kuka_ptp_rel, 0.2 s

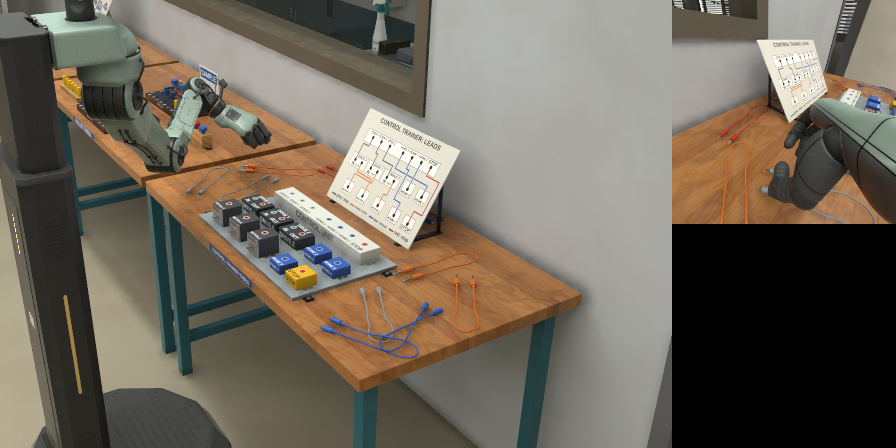R joints -51 44 67 -52 -102 115, 654 420 134, 51 11 -86, 35 -93 9, 13, tips 23 34 128, 23 79 130, 8 52 89, -14 49 80. Torso joints 531. Base. Camera -450 -1848 1078, 47 76 -44, 85 -52 1

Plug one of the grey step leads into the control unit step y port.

PTP_REL {A1 -0.03, A2 0.05, A3 -0.06, A4 -0.01, A5 -0.01, A6 0.03}
GRIP(13.0)
SET_torso({t1 -19.4})
